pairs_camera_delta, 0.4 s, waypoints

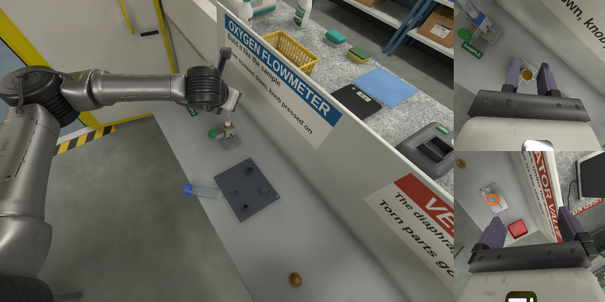R 413 271 147, 18 8 98, 90 -42 -13, 94. L 5 -153 600, 31 -9 94, 87 43 -25, 33. Base. Head 30 59. Camera 633, 0 -51 -86

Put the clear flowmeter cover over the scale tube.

L: position x=-11 y=+33 z=-36 rotation rx=-1.5 ry=-10.0 rz=+14.9 grip=+17 | base forward=+0 left=+0 turn_left=+0.0
